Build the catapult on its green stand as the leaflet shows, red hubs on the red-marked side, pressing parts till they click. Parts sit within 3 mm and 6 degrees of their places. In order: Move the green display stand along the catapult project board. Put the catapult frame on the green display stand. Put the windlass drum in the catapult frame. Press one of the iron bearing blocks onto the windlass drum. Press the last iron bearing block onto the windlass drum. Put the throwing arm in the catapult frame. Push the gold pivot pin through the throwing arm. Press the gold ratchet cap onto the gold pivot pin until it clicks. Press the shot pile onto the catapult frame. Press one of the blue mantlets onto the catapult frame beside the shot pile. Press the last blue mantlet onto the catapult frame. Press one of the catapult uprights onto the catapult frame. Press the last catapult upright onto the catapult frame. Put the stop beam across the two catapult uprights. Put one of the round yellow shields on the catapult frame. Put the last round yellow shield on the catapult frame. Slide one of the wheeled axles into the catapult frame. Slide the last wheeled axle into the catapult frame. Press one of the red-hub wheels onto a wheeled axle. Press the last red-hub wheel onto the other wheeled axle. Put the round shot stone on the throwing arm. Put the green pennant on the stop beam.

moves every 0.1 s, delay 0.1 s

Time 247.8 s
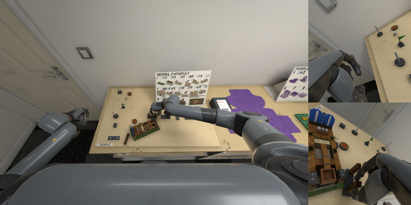C556 R498677347498600499406499534008t517529623i525564625m506544575r487540567e586592291 L390646321500600500527500404010t517472608i526435609m506456575r487460566e383582209 E500556

Rt500503501i500495500
Rt500504500i500495500
Rt500506500i500494500
Rt500508497i499492497m500500499r500500499
Rt502516494i499484493m500500497r500500497
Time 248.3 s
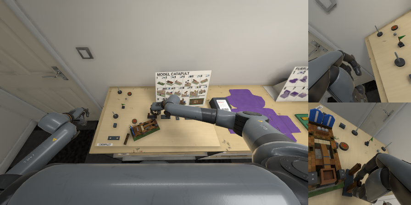C556 R498677347498600499406499534002t517533624i524558626m506544575r487540567e586592291 L390646321500600500527500404010t517472608i526435609m506456575r487460566e383582209 E500556

Rt503523491i498479489
R500499500m500500497r500500497
R500496500t505522492i498479490m500500497r500500497
R500492500m500500497r500500497
R500487500t507522492m500500497r500500497
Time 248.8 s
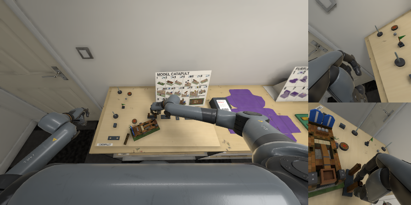C556 R498676346498600499406499534000t514535623i524556624m506544571r487540563e586591291 L390646321500600500527500404010t517472608i526435609m506456575r487460566e383582209 E500556

R501485500
R501490500m500500497r500500497
hold
Rt507522492m500500497r500501498
hold
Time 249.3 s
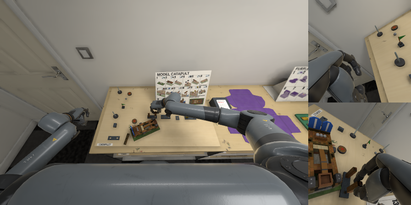C556 R498671346498600499406499534000t514535623i524556625m506544567r487540559e588590292 L390646321500600500527500404010t517472608i526435609m506456575r487460566e383582209 E500556

R500498500
R500490500t508522492m500501498r500501499
R500480500
R498470498500498500500
R493465495500497500500
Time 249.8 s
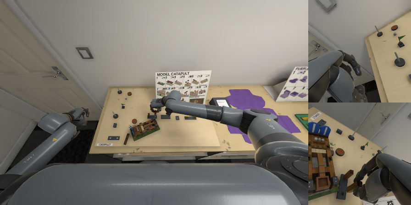C556 R498665346498600499406499534000t515534623i524556625m506545563r487542557e590588292 L390646321500600500527500404010t517472608i526435609m506456575r487460566e383582209 E500556

R481471486499494499500
R469482476499490499500e490495511
R462492471500489500500e484502511
R460498471500489500500
R460501470500488500500
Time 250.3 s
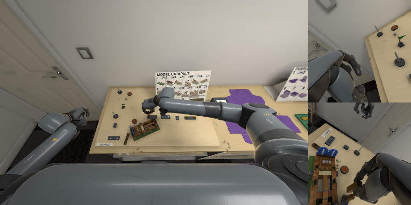C556 R484654336499600499402499519000t515534623i524556625m506545563r487542557e588584296 L390646321500600500527500404010t517472608i526435609m506456575r487460566e383582209 E500556

R463501472500489500500
R470507477500491500500
R478512484500494500500
R489515492500497501500
R497517497t508523491r500501499
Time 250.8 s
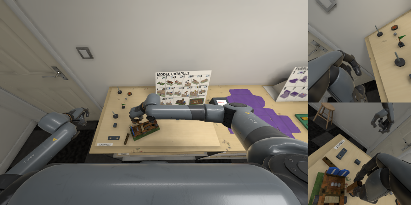C556 R468658323499600499400500503000t515534623i524556625m506545563r487542557e576589300 L390646321500600500527500404010t517472608i526435609m506456575r487460566e383582209 E500556

R501515499
R501512499
R501507500
hold
hold
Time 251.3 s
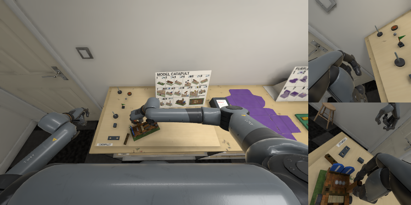C556 R468664323499600499400499502000t517535623i524556625m506545563r486543556e573592298 L390646321500600500527500404010t517472608i526435609m506456575r487460566e383582209 E500556

R500501500501498501500
R500503501501496502500
R500503501501497501500
R500504500
R500505500
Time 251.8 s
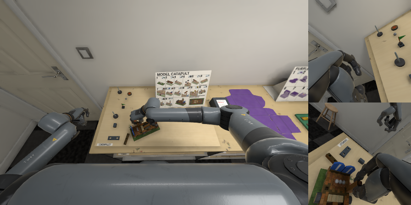C556 R467665323497600500400497498000t517535623i524556625m506545563r486543556e573592299 L390646321500600500527500404010t517472608i526435609m506456575r487460566e383582209 E500556

R500505500
R500504500
R500505500
R500504500
hold
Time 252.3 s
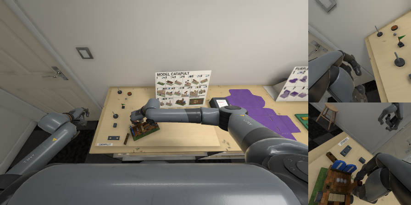C556 R467667324497600500400497499000t517535623i524556625m506545563r486543556e572592299 L390646321500600500527500404010t517472608i526435609m506456575r487460566e383582209 E500556

R500501500
R500498500
R500497500
hold
hold
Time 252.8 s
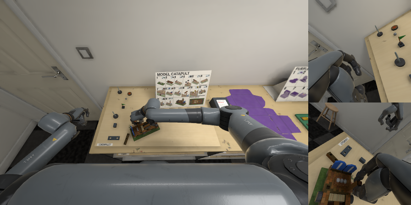C556 R468667323497600500400497499000t517534623i524556625m506545563r486543556e573592298 L390646321500600500527500404010t517472608i526435609m506456575r487460566e383582209 E500556

hold
R499500501
R499502501t505517494i499483492
Rt502506499i500494498
Rt500499500i500501500
Rt500499500i500501500
Rt500499500i500502500
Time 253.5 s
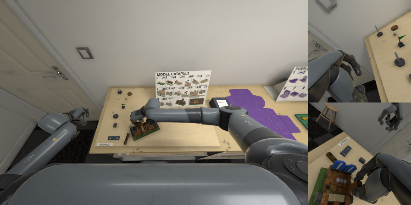C556 R467667323497600500400497499002t516533624i524557625m506545563r486543556e573592298 L390646321500600500527500404010t517472608i526435609m506456575r487460566e383582209 E500556

Rt500498500i500502500
Rt500496500i500504500
hold
Rt500499500i500503500m500499504r500499503
Rm500500506r500499505
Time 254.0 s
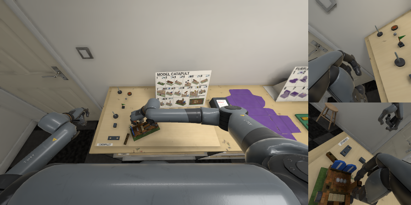C556 R467667323497600500400497499008t516529624i525562625m506545563r486543556e573592298 L390646321500600500527500404010t517472608i526435609m506456575r487460566e383582209 E500556

Rt501501500m500500506r500499505
Rm500500506r500499505
Rm500500505r500499505
Rm500499504r500499505
hold
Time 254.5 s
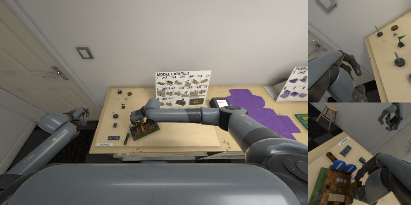C556 R467667323497600500400497499008t517529624i525563625m506544572r487541564e573592298 L390646321500600500527500404010t517472608i526435609m506456575r487460566e383582209 E500556

R500498500
R500489500m500500501
R501478501t500498500i500502500
R507471507499503500500i500503500
R514469515499508500500t500498500
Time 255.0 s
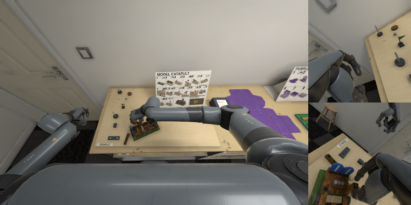C556 R467662324497600500400497499008t517529624i525563625m506544575r487540567e574591299 L390646321500600500527500404010t517472608i526435609m506456575r487460566e383582209 E500556

R523479528499513499500i500501500
R530493538499517499500
R533504542499518499500
R531510539499517499500
R520520525500511500500
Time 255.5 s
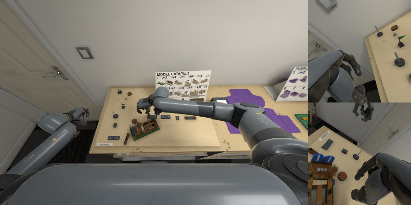C556 R480654340498600499403499524011t517527624i525566625m506544575r487540567e583587298 L390646321500600500527500404010t517472608i526435609m506456575r487460566e383582209 E500556

R508527510500505500500
R501526502
R500520500e494505499
R500512499e497501500
hold
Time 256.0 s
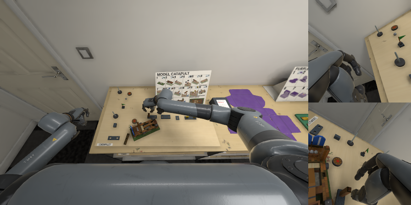C556 R486666347499600498406499534011t517527624i525566625m506544575r487540567e581591296 L390646321500600500527500404010t517472608i526435609m506456575r487460566e383582209 E500556

hold
hold
R500509500
R500518500
R500519500
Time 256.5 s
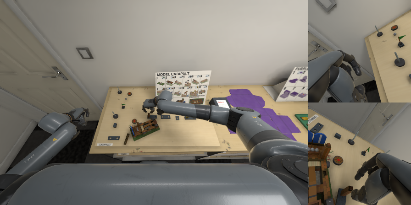C556 R486669347499600498406499534011t517527624i525566625m506544575r487540567e580591296 L390646321500600500527500404010t517472608i526435609m506456575r487460566e383582209 E500556

R500516500501500500500
R501512500
R501508500
R500504500
hold
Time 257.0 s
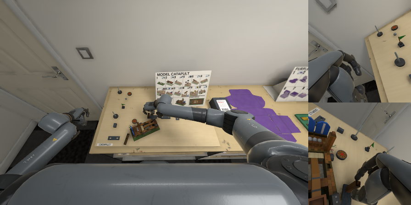C556 R486677347499600499406499534011t517527624i525566625m506544575r487540567e577594294 L390646321500600500527500404010t517472608i526435609m506456575r487460566e383582209 E500556

hold
R500500500t500503500i500497500
Rt500506500i500495500
Ri500495500
Rt500505500i500494500
Rt500505500i500494500
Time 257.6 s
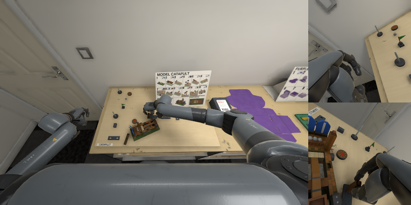C556 R486677347499600499406499534004t517532624i525562625m506544575r487540567e577594294 L390646321500600500527500404010t517472608i526435609m506456575r487460566e383582209 E500556

Rt500505500i500494500
Rt501508498i500492497m500500499r500500499
Rt502516494i499485493m500500497r500500497
Rt503522490i498479489
R500496500m500500497r500500497
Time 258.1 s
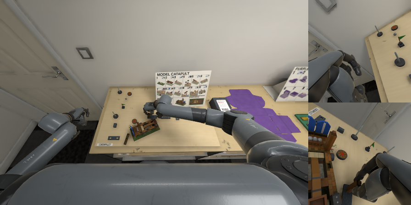C556 R486677347499600499406499534000t516535624i524558625m506544574r487540565e577594294 L390646321500600500527500404010t517472608i526435609m506456575r487460566e383582209 E500556

R500492500t505522491i498478490m500500497r500500497
R500487500t506522492m500500497r500500497
R500485499t507522492m500500497r500500497
R500490500
Rm500500497r500501497
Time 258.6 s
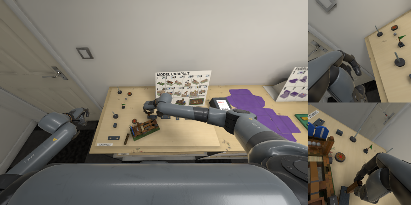C556 R486672346499600499406499534000t514536623i524557625m506544569r487540561e579593295 L390646321500600500527500404010t517472608i526435609m506456575r487460566e383582209 E500556

hold
R500500500t508521492m500500497r500501498
R500498500
R500490500m500501498r500501499
R500481498
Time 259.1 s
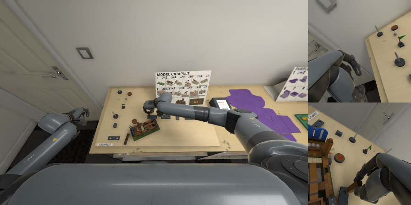C556 R486671347499600499406499534000t514536623i524557625m506544565r487542557e580593295 L390646321500600500527500404010t517472608i526435609m506456575r487460566e383582209 E500556

R497477489500497500500
R493477479499494501500
R488484467499491501500
R485494458500490501500
R484499454499489502500
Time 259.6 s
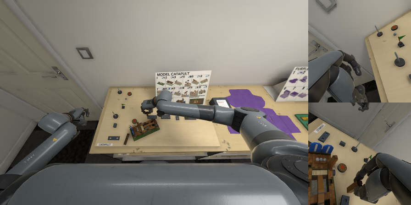C556 R483660338498600499404498526000t514536623i524557625m506545564r486542557e584590295 L390646321500600500527500404010t517472608i526435609m506456575r487460566e383582209 E500556

R485500455499489502500t508522492
R487501462499491501500
R489502469499493501500
R491503477499494501500
R494505482499495501500
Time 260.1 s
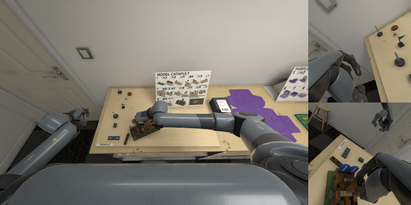C556 R475660316495600497400496509000t515536623i524557625m506545564r486542557e584593291 L390646321500600500527500404010t517472608i526435609m506456575r487460566e383582209 E500556

R497508490
R499509496
R500506499
hold
hold
